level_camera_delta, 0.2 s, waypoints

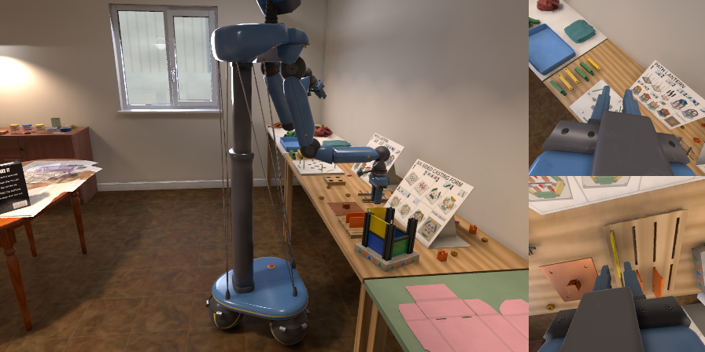R 531 615 1508, 0 100 -1, 11 -1 -99, 26. L 380 208 2304, 57 65 51, 67 0 -74, 26. Base. Camera 1523, 0 31 95, 100 -1 0

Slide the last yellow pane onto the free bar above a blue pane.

R500502499500500500500 L500500500 B500500500
